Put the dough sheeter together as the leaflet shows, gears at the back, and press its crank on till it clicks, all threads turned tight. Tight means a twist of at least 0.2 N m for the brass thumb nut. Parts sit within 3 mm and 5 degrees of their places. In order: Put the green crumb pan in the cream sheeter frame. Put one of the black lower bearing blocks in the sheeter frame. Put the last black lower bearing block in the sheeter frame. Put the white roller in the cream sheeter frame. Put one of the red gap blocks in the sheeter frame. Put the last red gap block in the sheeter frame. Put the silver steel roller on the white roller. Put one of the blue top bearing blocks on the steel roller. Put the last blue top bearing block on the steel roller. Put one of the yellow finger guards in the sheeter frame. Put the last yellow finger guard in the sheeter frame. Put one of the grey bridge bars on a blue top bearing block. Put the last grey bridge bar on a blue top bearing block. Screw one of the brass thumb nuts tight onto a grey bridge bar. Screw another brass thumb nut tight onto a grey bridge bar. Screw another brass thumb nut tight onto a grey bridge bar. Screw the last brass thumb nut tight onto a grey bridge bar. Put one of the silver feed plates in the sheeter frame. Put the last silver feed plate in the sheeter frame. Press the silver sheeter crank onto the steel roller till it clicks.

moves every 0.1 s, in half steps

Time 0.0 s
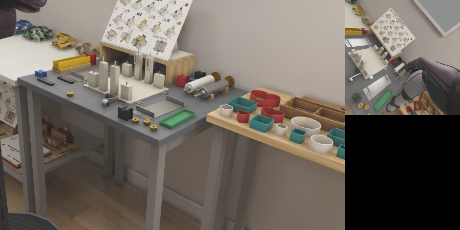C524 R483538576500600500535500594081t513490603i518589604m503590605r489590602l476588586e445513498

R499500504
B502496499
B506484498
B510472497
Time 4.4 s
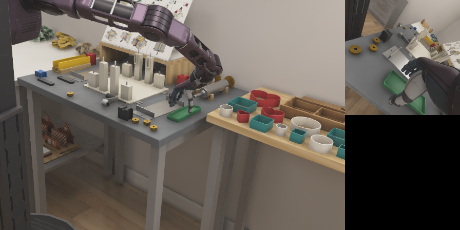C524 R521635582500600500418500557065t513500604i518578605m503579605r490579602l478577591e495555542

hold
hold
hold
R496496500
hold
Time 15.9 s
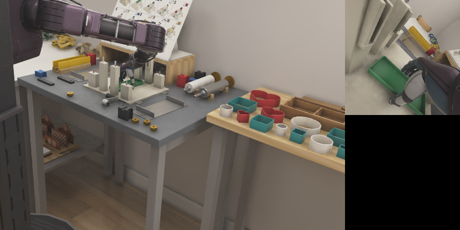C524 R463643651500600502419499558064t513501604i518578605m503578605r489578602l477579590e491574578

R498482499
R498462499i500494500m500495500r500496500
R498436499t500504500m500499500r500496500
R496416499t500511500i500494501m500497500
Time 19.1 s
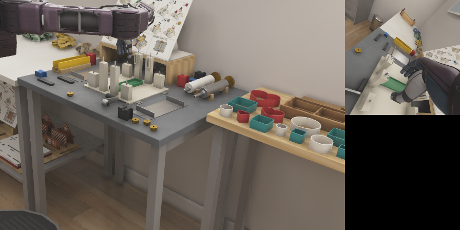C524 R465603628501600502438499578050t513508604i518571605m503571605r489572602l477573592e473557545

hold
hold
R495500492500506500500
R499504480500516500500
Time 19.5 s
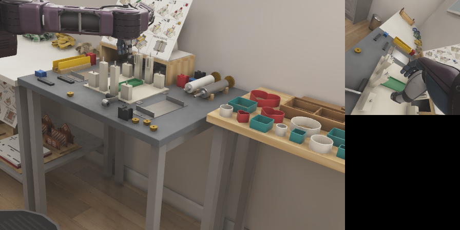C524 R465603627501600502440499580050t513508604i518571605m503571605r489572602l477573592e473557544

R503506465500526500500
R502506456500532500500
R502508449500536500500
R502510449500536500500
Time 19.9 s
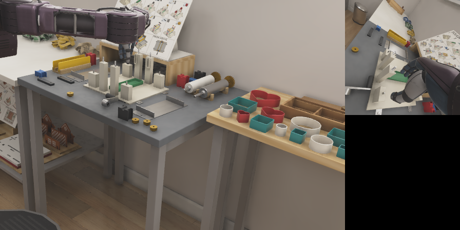C524 R466605617501600502461499592050t513508604i518571605m503571605r489572602l477573592e472557532

R502510451500536500500
R502510451499536502500
R502508451499536502500
R502510449497538501500
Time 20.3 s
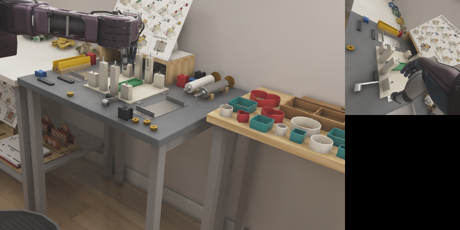C524 R467607608501600502483499599050t513508604i518571605m503571605r489572602l477573592e469558519

R502510449498538499500
R502510451500536500500
R502508451500536500500
R502510451499538502500
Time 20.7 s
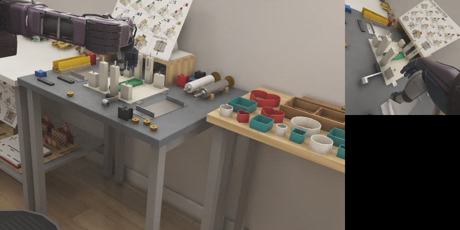C524 R468610596501600501514499599050t513508604i518571605m503571605r489572602l477573592e464559507

R503512452499538502500
R503514452498536499500
R502522449498536499500
R503532452500536500500
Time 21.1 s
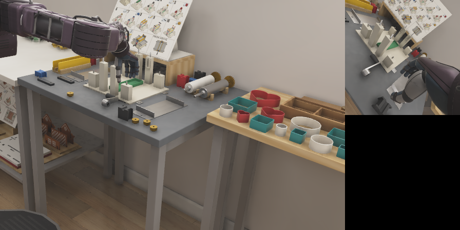C524 R469614585501600500540499592050t513508604i518571605m503571605r489572602l477573592e458559498

R503552454499534502500
R502566462497530501500e486508486
R500564477498518499500
R500548494500508500500
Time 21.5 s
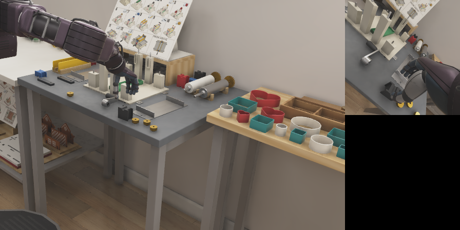C524 R470626578501600500555500583050t513508604i518571605m503571605r489572602l477573592e455560495

R500526500500502500500
hold
R497500501
hold
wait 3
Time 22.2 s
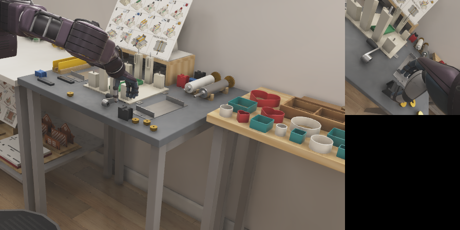C524 R470628578500600500556500583050t513508604i518571605m503571605r489572602l477573592e456560496

R500500504
hold
hold
hold
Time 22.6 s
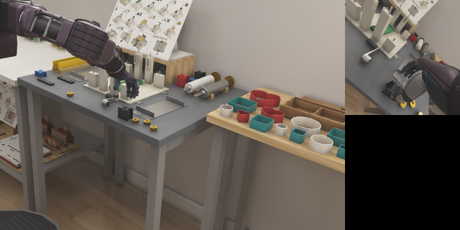C524 R470628579500600500556500583050t513508604i518571605m503571605r489572602l477573592e456560496

R500510500t500505500i500495500m500495500r500495500l500496500
R503522499
R503534499t500505500i500495500m500495500r500495500
R503540499t500505500m500499500l499498500
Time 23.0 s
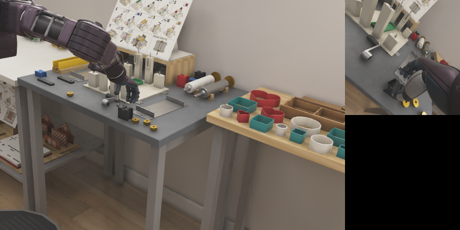C524 R471634578500600500556500583041t513513604i518566605m503566605r489567603l477569592e457561497

R501536498t500499500i500499500m500499500
R500526500t500506500i500496500m500498500
R497514501t500499500i500499500m500499500
hold
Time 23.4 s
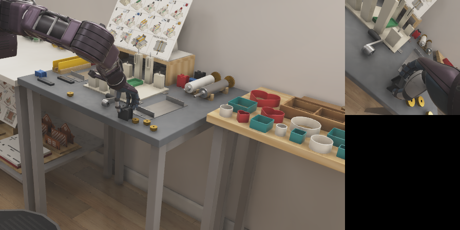C524 R471638578500600500556500583036t513515604i517564605m503564605r489566603l476568592e458562499

Ri500502500
Ri500501500
hold
Rt500505500i500495500m500495500r500494500l500497500
hold
Ri500495500m500495500r500494500l500497500
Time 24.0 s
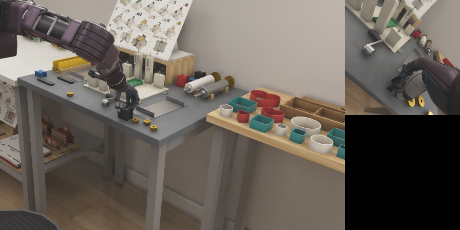C524 R471638578500600500556500583032t513516604i517561605m503561605r489562603l476566592e458562500

Rt500504500i500495500m500494500r500494500l500497500
Rt500504500i500495500m500495500r500494500l501497500
Rt500504500i500495500m500494500r500494500l501497500
Rt500503499i500499499m500499499r500495500l500492500
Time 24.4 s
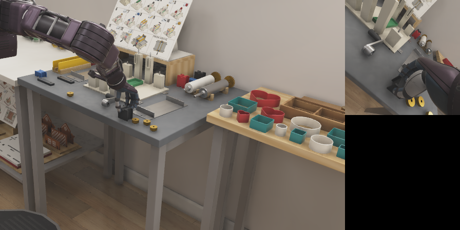C524 R471638578500600500556500583026t513518605i517557606m503556606r489556603l477562592e458562499

Rt500510498i500496499m500498499r500498499l500491500
Rt501518495i500493498m500497498r500497499
Rt501519495i500492498
R499488502t500519495i500490497m501495498l500498499
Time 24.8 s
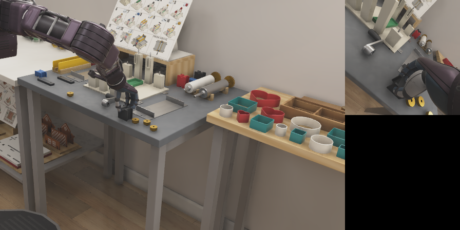C524 R471638578500600500556500583024t514520604i518557605m503556605r489555603l477554592e458562499

R499468504t500518495m501494498
R492444516
R481424538500502500500r501496499
R475416559
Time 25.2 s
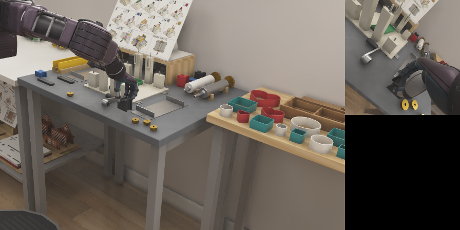C524 R469628582500600500556500583024t514520604i518557605m504556605r489555603l477552591e458561499

R469422576
R464428583500502500500e548488576
R463432584
R462432586500502500500
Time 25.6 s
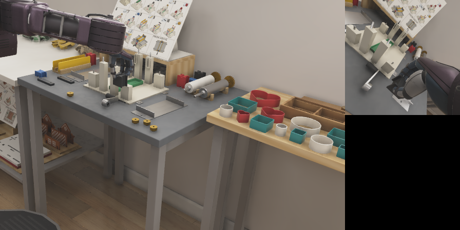C524 R462612598500600500557500582024t514520604i518556605m504556605r490555603l477552591e467559513

R462432586500502500500
R463428584500502500500e525454608
R461430584500502500500e515432605
R461428584e501416603
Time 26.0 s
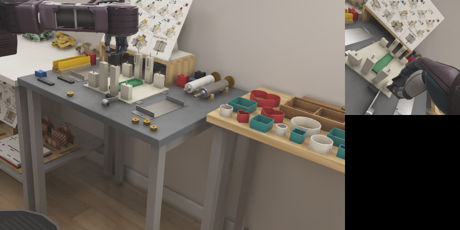C524 R455598615500600500559500581024t514520604i518556605m504556605r490555603l477552591e472550536

R461430584500502500500e486406597
R467454575e476414585
R472496562e476442572
R480536541501502498500e487480557
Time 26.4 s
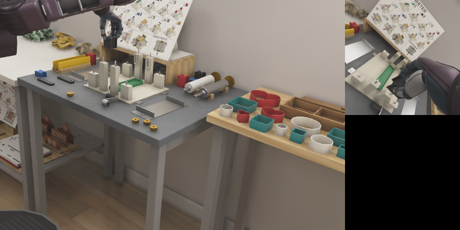C524 R448589631500600499560500580024t514520604i518556605m504556605r490555603l477552591e469533555

R491564518e499516536
R497572503e507534520
R499562497t499518495i499491498m500496499e508534512
R496540499
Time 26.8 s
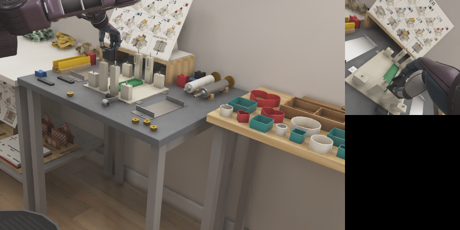C524 R447603634501600500560500580024t514520604i518557605m504556605r490555603l477552591e469537561

hold
hold
R498498499
hold
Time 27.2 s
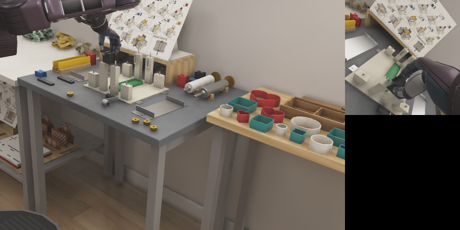C524 R447605633501600500560500580024t514520604i517557605m503556605r490555603l477552591e469539561

hold
hold
hold
R496498499
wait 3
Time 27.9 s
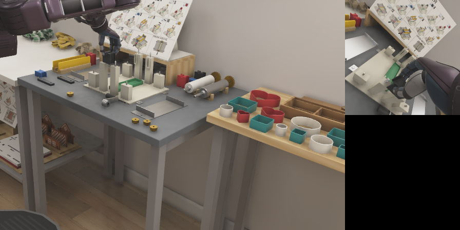C524 R447605633501600500560500580024t514520604i517557605m503556605r490555603l477552591e469539561

R498500499500496500500
R496502499500490500500
R497506497500488500500
R499506497498488499500t498518495
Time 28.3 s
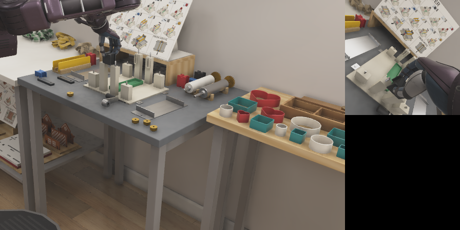C524 R447606633501600500555500584024t514520604i517557605m503556605r489555603l477552591e470539560

R498506499
R497508501500496500500
R496508500
R497508501
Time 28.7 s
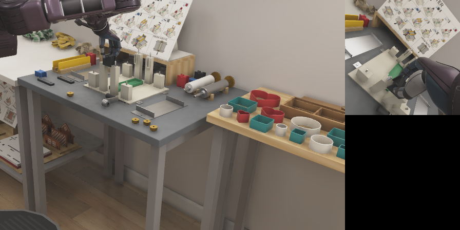C524 R447608633501600499552500585024t513520604i517557605m503556605r489555603l477552591e470541559

R498506499
hold
hold
hold
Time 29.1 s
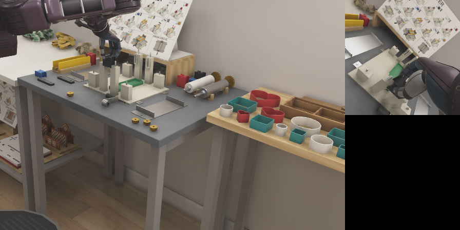C524 R447608633501600499552500585024t513520604i517557605m503556605r489555603l477552591e470541559

R498516499
R498534499
R497544501
R497548501e501524513
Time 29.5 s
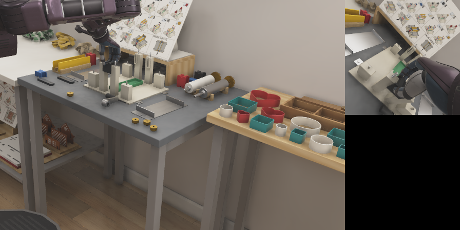C524 R447615633501600499552500585024t513520604i517557605m503556605r489555603l477552591e471545561

R498550499
R496548499
R496540499
R498530499
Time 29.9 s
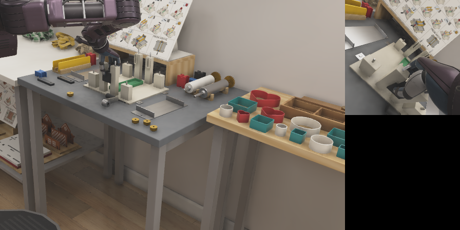C524 R447625633501600499552500585024t513520604i517557605m503556605r489555603l477552591e471551563

R498516499
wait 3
Rt499509498i500495499m500498499r500498499
Rt499500500i500499500m500499500r500499500
Rt500498500i500502500m500502500r500502500l500502500
Rt500496500i500504500m500504500r500504500l500505500
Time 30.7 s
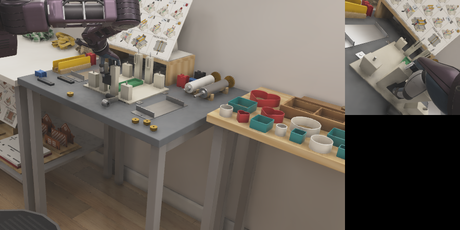C524 R447626633501600499552500585028t513518605i517558606m503558606r489556603l477553591e471552564

Rt500493500i500508500m500509500r500512499l499513500
Rr500509499l500511500
Rt500497500i500504500m500505500l500509500
hold
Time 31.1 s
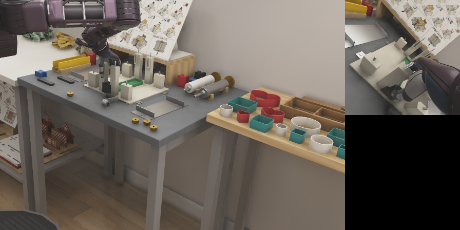C524 R447626633501600499552500585040t513512605i517565606m503566606r489566602l477566591e471552564

Rt500501500
Rl500501500
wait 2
R497482501
R497462501
R498446499e497462490
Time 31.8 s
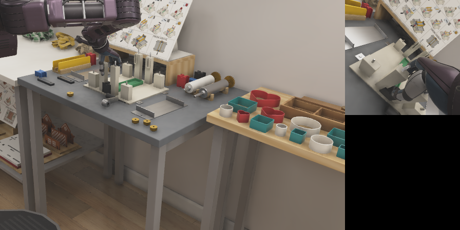C524 R447623633501600499552500585040t513513605i517565606m503566606r489566602l477567591e471550563

R498438499
R496432500
R496430500
R497440501
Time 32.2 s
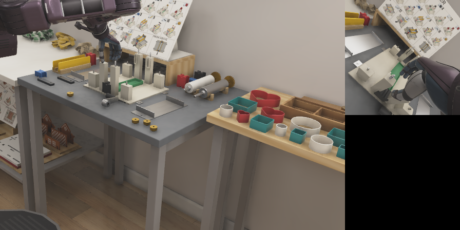C524 R447609633501600500552500585040t513513605i517565606m503566606r489566602l477567591e470542560

R498454499
R497474501
hold
hold
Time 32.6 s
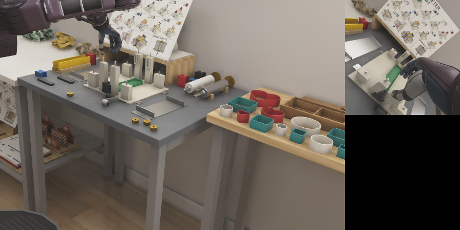C524 R447603633501600499552500585040t513513605i517565606m503566606r489566602l477567591e470538558

hold
R498498499
B502498502
B508491507
B517482514
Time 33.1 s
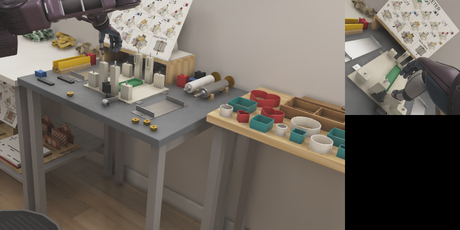C524 R447602634501600500552500586040t513513605i517565606m503566606r489566602l477567591e472538559

B525473522
B532466528
B538461533
B542457536
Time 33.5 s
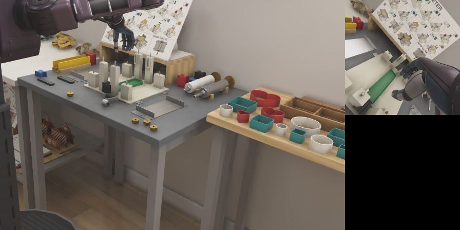C524 R461603644501600500544500590040t513513605i517565606m503566606r489566602l477567591e491538572

B543456537
B543456537
B540458535
B536462532
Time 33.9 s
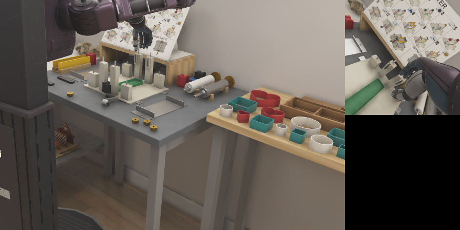C524 R476603658501600500535500594040t513513605i517565606m503566606r489566602l477567591e514538591

B531468527
B524475520
B515483514
B506493506
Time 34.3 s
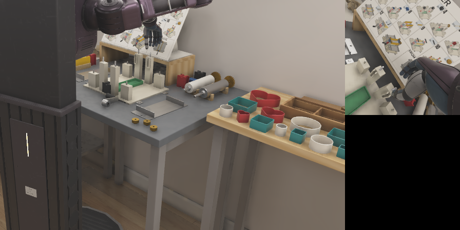C524 R486603670501600499528500596040t513513605i517565606m503566606r489566602l477567591e527538604

hold
hold
hold
hold
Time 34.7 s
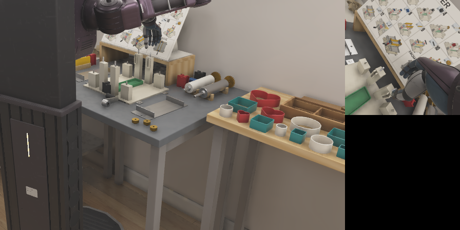C524 R485603670501600500528500596040t513513605i517565606m503566606r489566602l477567591e527538604

hold
hold
hold
R514498491502504505500
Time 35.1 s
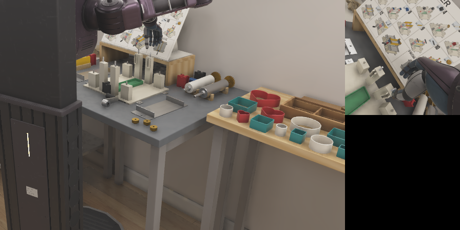C524 R486603670501600500528500596040t513513605i517565606m503566606r489566602l477567591e528538604

R538500480506510511500
R563502471510516519500
R579502466512520524500
R591504471513522527500
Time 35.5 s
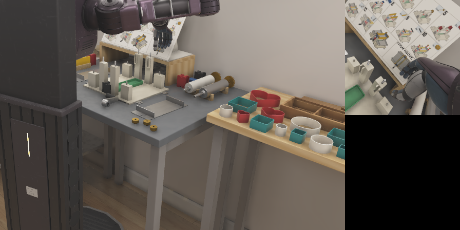C524 R498603665489599506538498593040t513513605i517565606m503566606r489566602l477567591e535544588

R598508480513524527500e518536402
R602514496511524526500e508524428
R602522514510522523500
R596526539510518519500
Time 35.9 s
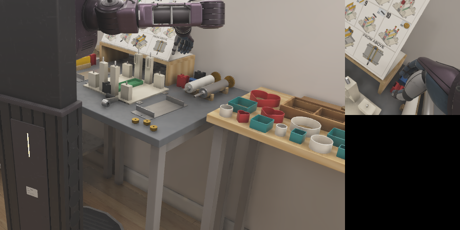C524 R518606664472594518553499585040t513513605i517565606m503566606r489566602l477567591e537550573

R584530560508512512500
R568532580504506506500
R555534592
R546534597502502501500
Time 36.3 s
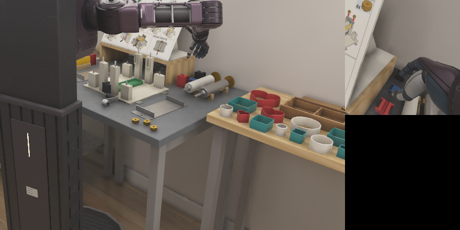C524 R534613679467591523557500582040t513513605i517565606m503566606r489566602l477567591e536552586

R542536598
R538544590
R532556579
R518558548
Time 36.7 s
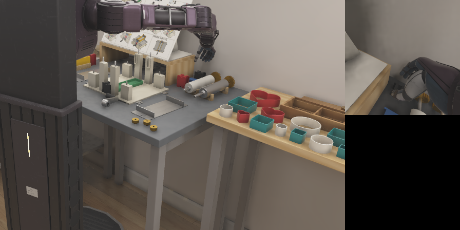C524 R543622698466591523558500582040t513513605i517565606m503566606r489566602l477567591e529562606

R503550520
R496528505
R494508500501500498500
hold
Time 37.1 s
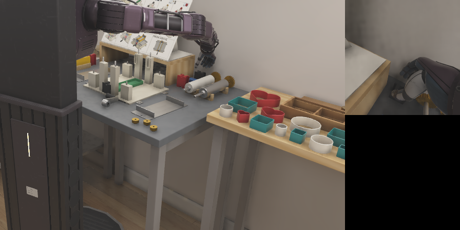C524 R544629700467591524558500582040t513513605i517565606m503566606r489566602l477567591e526568610

R496498500
hold
hold
R496510499
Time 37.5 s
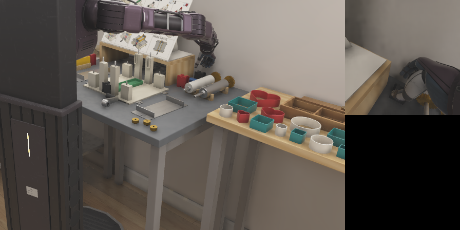C524 R544629701467591524558500582040t513513605i517565606m503566606r489566602l477567591e526568610

R496522500
R496534500
R496538499
R497536497
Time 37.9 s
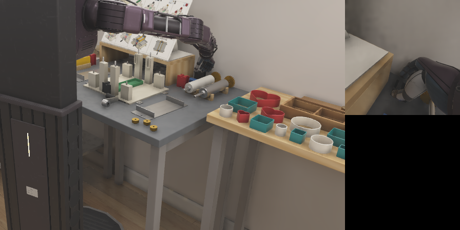C524 R544636701467591523558500582040t513513605i517565606m503566606r489566602l477567591e524573612

R496526499
hold
hold
R498498499
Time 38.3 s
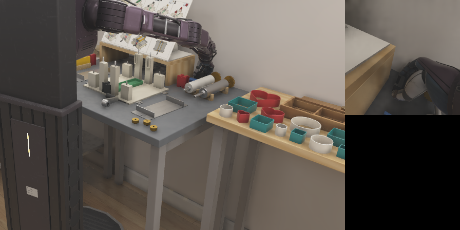C524 R544639701467591524558500582040t513513605i517565606m503566606r489566602l477567591e523576612

hold
hold
R496498499t500505500i500494500m500494500r500495500l500494500
hold
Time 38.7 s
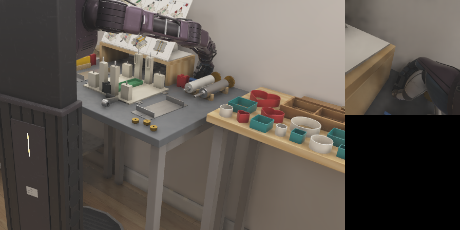C524 R544639701467591524558500582035t513515605i517563606m503563606r489564602l476564592e523576613

Rt500505500i500494500m500494500r500495500l500494500
Rt500505500i500494500m500494500r500495500l500494500
Ri500494500m500494500r500495500l500494500
Rt500502500i500496500m500494500r500495500
